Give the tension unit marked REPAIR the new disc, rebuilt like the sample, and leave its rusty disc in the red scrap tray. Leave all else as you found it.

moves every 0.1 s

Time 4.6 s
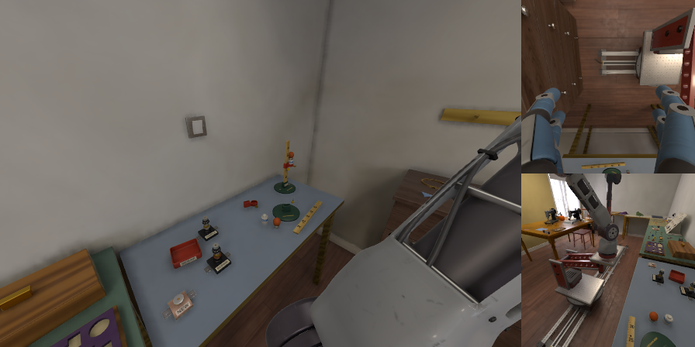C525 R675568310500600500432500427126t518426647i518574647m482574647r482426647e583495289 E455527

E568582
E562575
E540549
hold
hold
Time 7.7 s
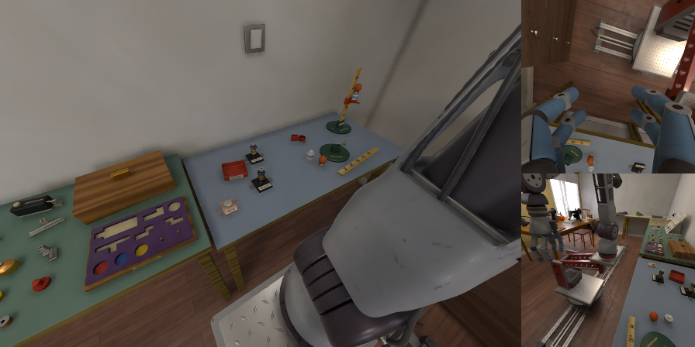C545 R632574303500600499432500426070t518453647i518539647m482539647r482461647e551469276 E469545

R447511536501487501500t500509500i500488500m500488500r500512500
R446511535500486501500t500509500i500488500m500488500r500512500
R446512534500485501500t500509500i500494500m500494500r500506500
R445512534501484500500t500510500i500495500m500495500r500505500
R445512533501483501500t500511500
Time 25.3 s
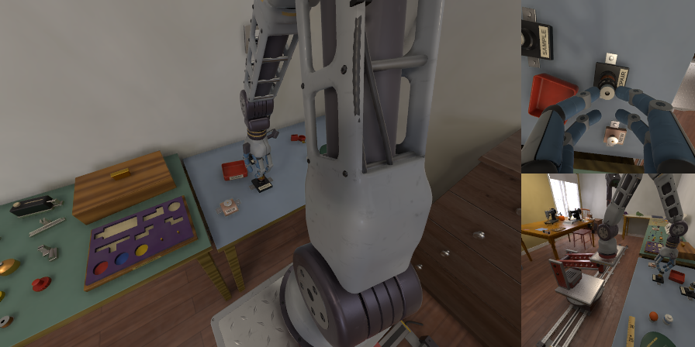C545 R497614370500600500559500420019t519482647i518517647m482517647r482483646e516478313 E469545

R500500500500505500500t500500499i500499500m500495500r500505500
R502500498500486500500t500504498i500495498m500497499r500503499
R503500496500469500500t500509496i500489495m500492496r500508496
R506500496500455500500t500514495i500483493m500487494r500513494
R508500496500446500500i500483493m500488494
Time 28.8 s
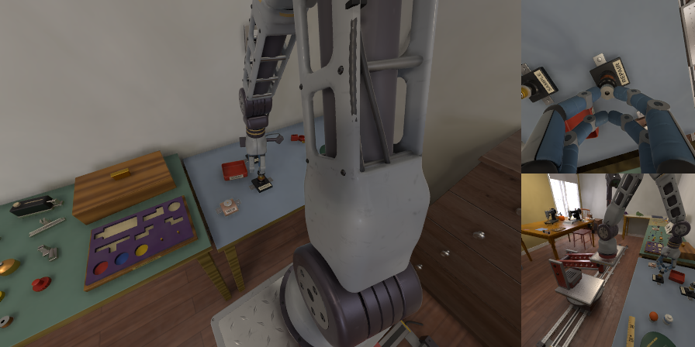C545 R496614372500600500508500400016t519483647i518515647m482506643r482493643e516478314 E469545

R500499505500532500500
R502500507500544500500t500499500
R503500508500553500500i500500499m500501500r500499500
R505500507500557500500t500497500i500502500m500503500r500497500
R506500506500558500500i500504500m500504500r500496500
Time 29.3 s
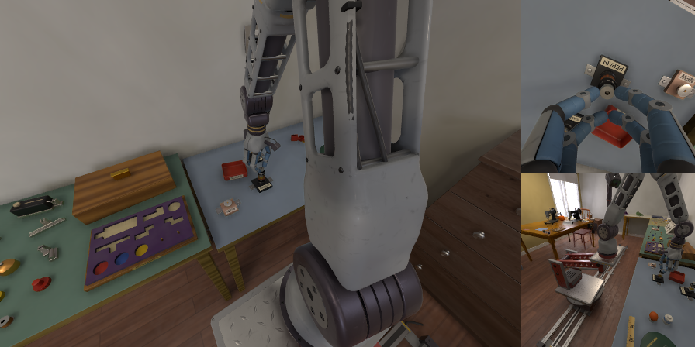C545 R498614375500600501431501428020t519481647i518517647m482508643r482491643e516479316 E469545

R508500505500558500500
R508501503500558500500m500506501r500495501
R509500501500558500500m500507502r500494502
R509500500500558500500t500501500m500507503r500493503
R509500498500558501500m500506502r500494502
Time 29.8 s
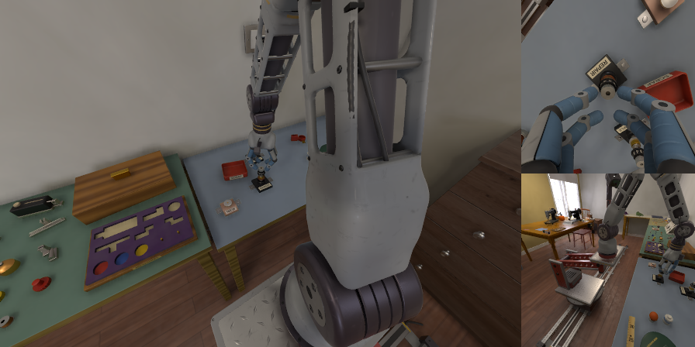C545 R502614377501600500404501529026t519479647i518520647m482516645r482484645e518479317 E469545

R508501495500558501500
R507500494500558500500
R505500493500558500500
R503500492500558500500r500499501
R501500491500558500500
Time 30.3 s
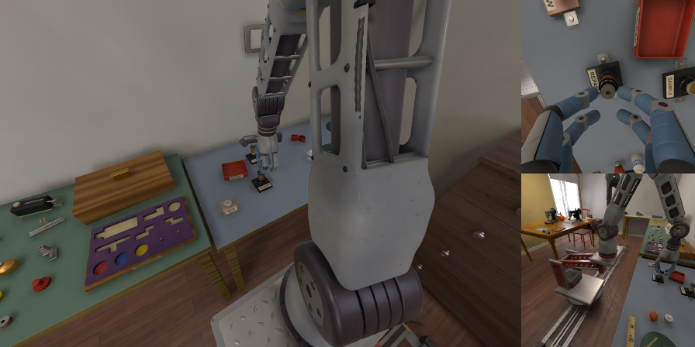C545 R506614373500600500482500598025t519480647i518520647m482520646r482480646e520478315 E469545

R499500491500558500500
R498500491500558500500
R496500492500557501500
R495500493500557501500
R493500495500558500500
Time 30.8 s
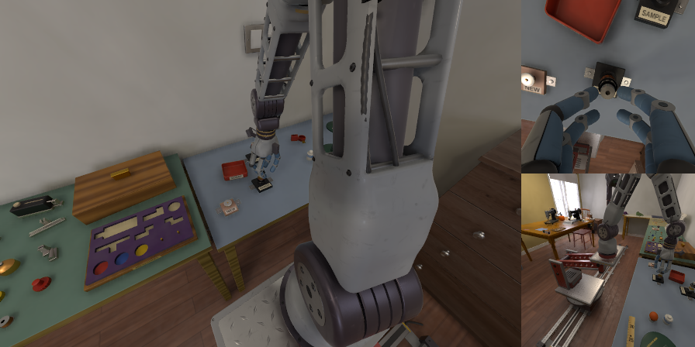C545 R504614369499600500578500562025t519480647i518520647m482520646r482479647e519477312 E469545

R492500496500558500500
R491500498500558500500
R491500500500558500500
R491500502500558500500
R492500503500557501500t500503500i500498500m500499501r500503500
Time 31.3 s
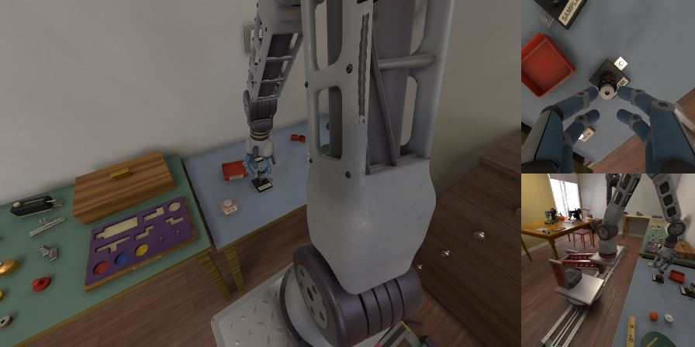C545 R499614368500600500591500459025t519480647i518520647m482520646r482479647e517477312 E469545

R494500504500549501500t500506500i500494500m500496501r500506500
R496500504500538500500t500506500
R498500503500522500500t500501500i500494500m500494500r500506500
R500501500500505500500t500504499i500498499m500497499r500503499
R502501498500486500500t500508497i500492497m500492497r500508497
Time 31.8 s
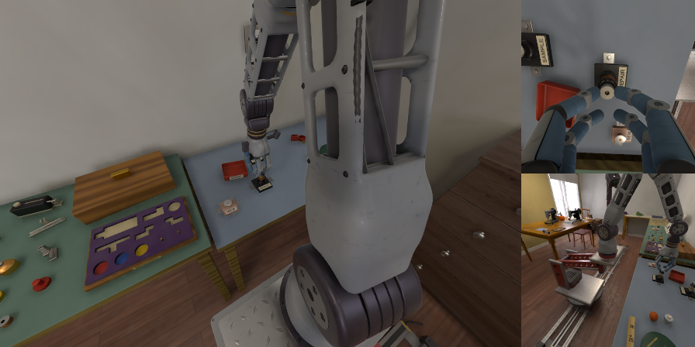C545 R497614370500600501555501417017t519483648i518516647m482515647r482486647e516478313 E469545

R504500496500469500500t500513495i500486494m500487494r500512494
R506500496500455500500t500514494i500484493m500486494r500514494
R508500496500446500500
R509500497500443499500m500493497r500507497
R509500499500442499500
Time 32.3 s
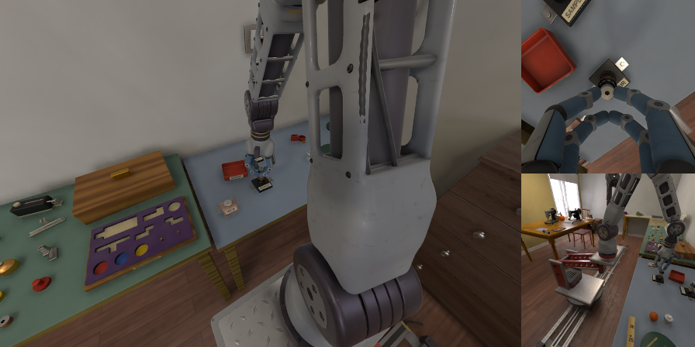C545 R500614368500600500599500485014t519484647i518515646m482506643r482494643e518477311 E469545

R509499501500441500500
R509499503500441500500
R508500505500442500500
R506500507500442500500
R504499508500441500500
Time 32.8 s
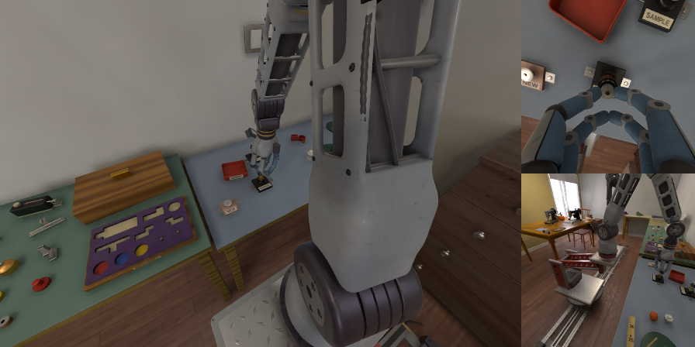C545 R505614370499600500558501581014t519485647i518515646m482506643r482494643e520477313 E469545

R503499509500441499500
R501500509500442500500
R499500509500442500500
R497499508500441500500
R495499508500441500500
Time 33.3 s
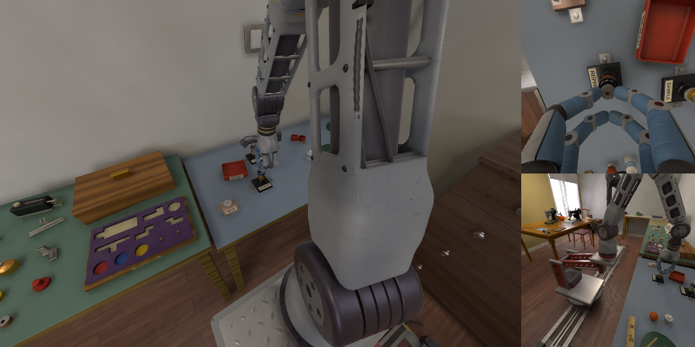C545 R505614374500600499453501588014t519485647i518515646m482506643r482494643e519479316 E469545

R493500506500442500500
R492500504500442500500
R491499503500441500500
R491499501500441500500
R491500498500442500500
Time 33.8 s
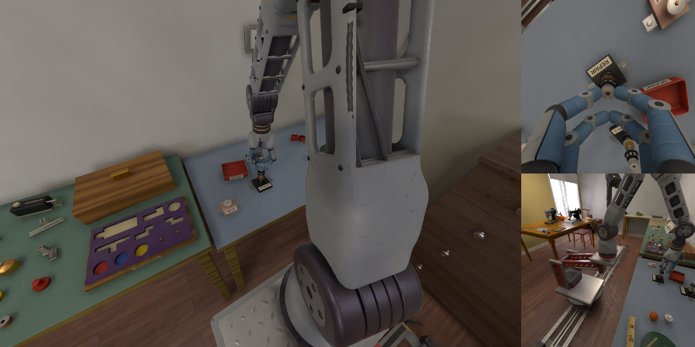C545 R501614377501600500400501498014t519485647i518515646m482506643r482494643e517480317 E469545

R491500496500442500500
R492499495500441500500
R493498493500441500500
R495498491500442500500
R497498491500443500500
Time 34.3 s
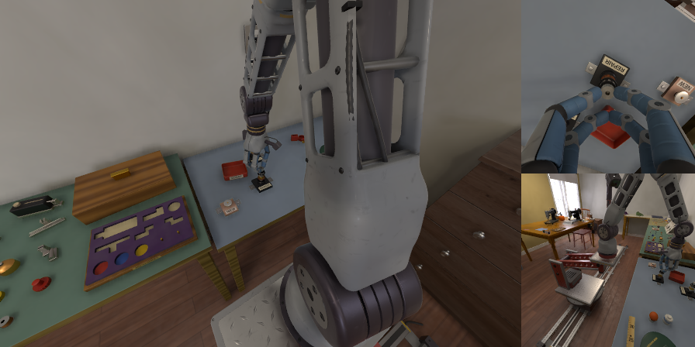C545 R497614374500600501457501410014t519485647i518515646m482506643r482494643e516479315 E469545

R499498491500451500500
R500498493500462499500
R500498496500478499500
hold
hold
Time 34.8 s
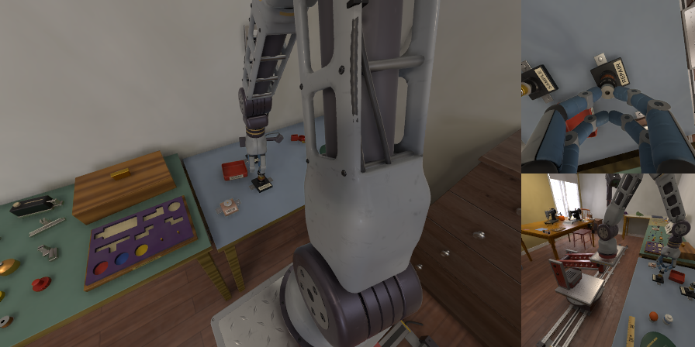C545 R496614372500600501513501401014t519485647i518515646m482506643r482494643e516478313 E469545

hold
R501499500500503500500t500506498i500492497m500497499r500503499
R500499501500508500500t500501500i500499500m500499500r500501500
R500499502500520500500t500499500i500501500m500501500r500499500
R501499504500532500500
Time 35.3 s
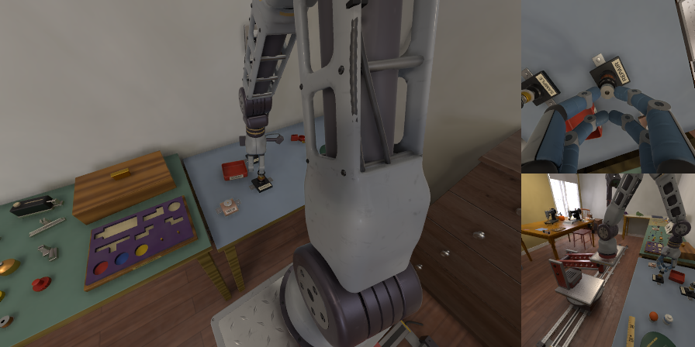C545 R496614372500600501498501400017t518483648i518516647m482507644r482494644e516478314 E469545

R502500507499544500500t500500499i500501499m500501499r500499499
R503500508499553500500t500500499i500501500m500501500r500499500
R505500507500557500500t500496499i500505500m500505500r500495500
R506500506500558500500i500505500m500509502r500490502
R507501505500558500500t500498500i500504500m500509503r500490503
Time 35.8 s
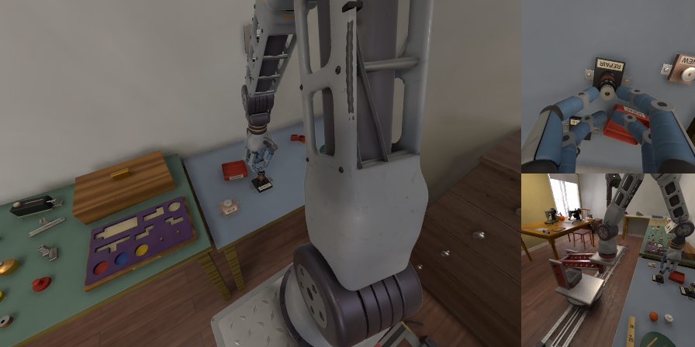C545 R498614376500600500417500445025t518479647i518520646m482512644r482489644e517479316 E469545

R508501504500558500500i500501500m500508502r500492502
R509500501500558500500r500495501
R509500499500558500500m500503501r500497501
R509500497500558500500
R508500496500558500500
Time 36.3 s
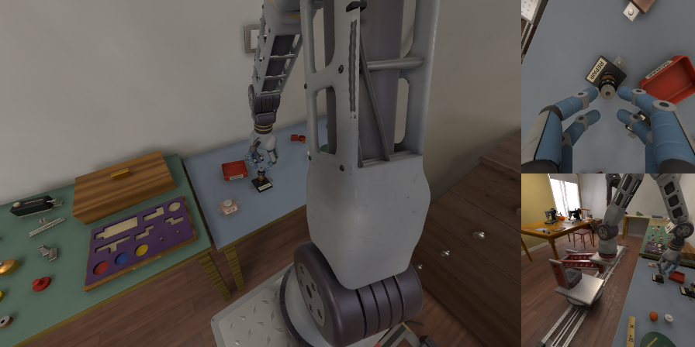C545 R503614376500600500413500549026t518479647i518521646m482520646r482480646e519479316 E469545

R507500494500558500500
R505500493500558500500
R503500492500558500500
R502500491500558500500
R500500491500557500500
